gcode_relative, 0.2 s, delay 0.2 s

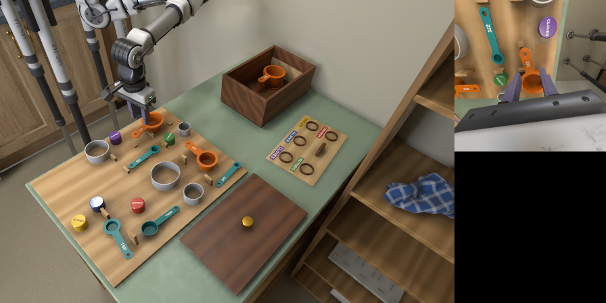R 624 -174 90, 0 0 -100, -99 -13 0, 37. Base. Camera 1244 -590 770, -37 54 -76, 78 62 7

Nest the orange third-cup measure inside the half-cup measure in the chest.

G91 G1 X0.7 Y-0.4 Z-6.3 A0.0 B0.0 C0.3 S37.2
